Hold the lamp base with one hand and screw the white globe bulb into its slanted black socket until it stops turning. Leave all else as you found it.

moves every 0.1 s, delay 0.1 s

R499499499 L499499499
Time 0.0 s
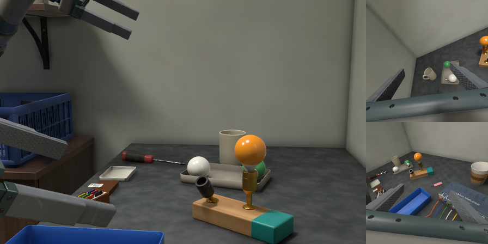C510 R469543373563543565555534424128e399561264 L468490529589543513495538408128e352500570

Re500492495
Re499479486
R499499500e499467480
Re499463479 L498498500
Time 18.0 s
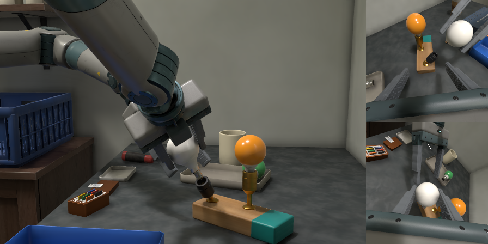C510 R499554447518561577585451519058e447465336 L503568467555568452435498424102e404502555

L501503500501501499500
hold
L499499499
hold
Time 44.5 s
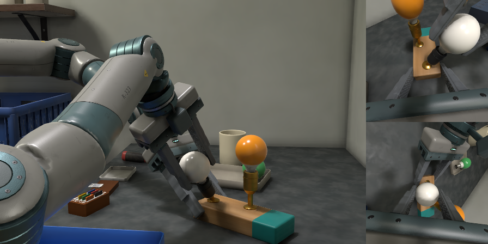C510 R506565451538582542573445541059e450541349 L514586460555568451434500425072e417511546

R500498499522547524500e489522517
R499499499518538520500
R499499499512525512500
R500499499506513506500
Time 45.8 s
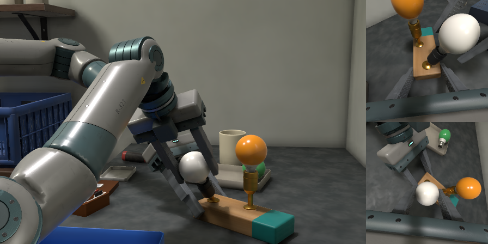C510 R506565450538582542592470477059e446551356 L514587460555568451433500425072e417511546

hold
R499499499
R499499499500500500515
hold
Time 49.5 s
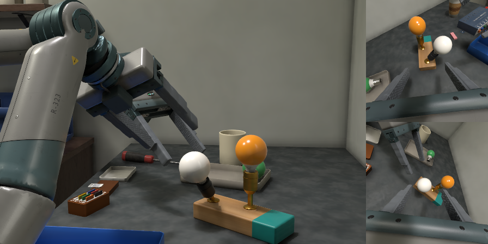C510 R493542437551564557586459469085e440563347 L500562472555568451433500425100e398501558

hold
hold
hold
hold
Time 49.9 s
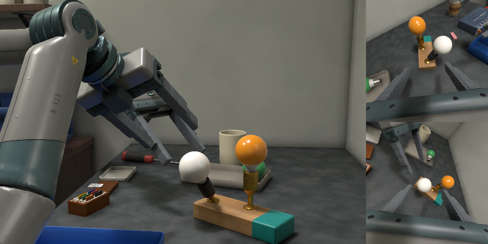C510 R493542437551564557586459469085e440563347 L500562472555568451433500425100e398501558

hold
hold
hold
hold
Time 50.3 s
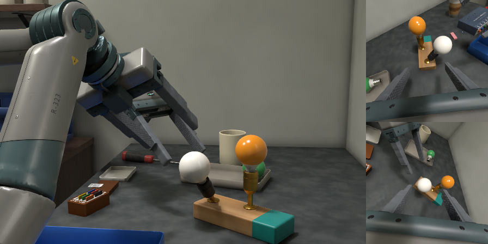C510 R493542437551564557586459469085e440563347 L500562472555568451433500425100e398501558

hold
hold
hold
hold
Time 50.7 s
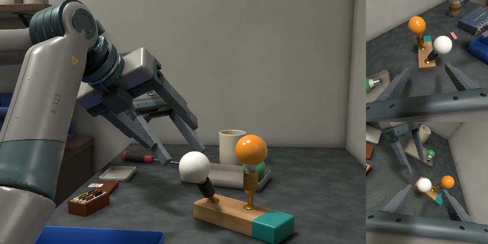C510 R493542437551564557586459469085e440563347 L500562472555568451433500425100e398501558

done
